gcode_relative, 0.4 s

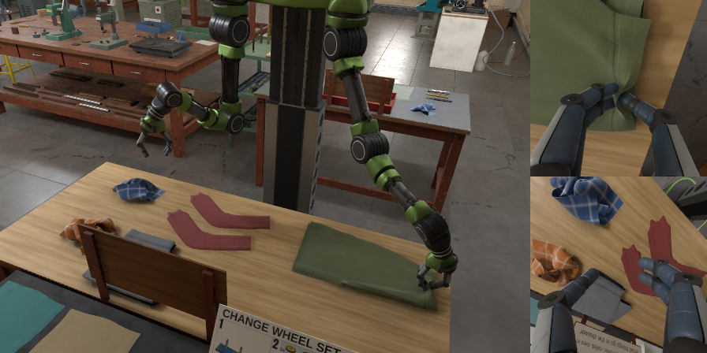R 406 -388 1067, 0 0 -100, -66 75 0, 56, tips 0 -37 146, 12 36 146, -12 36 147. L 450 662 831, 0 -11 -99, 3 99 -11, 0, tips 0 7 143, 12 -8 145, -12 -9 145. Base. Camera 1544 487 1832, -79 -30 -53, -37 93 3

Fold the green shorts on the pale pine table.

T1 G91 G1 X0.0 Y4.7 Z1.6 A-0.4 B0.0 C0.0 S56.1
T2 G91 G1 X0.3 Y3.9 Z-3.3 A-0.4 B0.0 C0.0 S0.0
M100 (base) 0.0 72.5 0.1
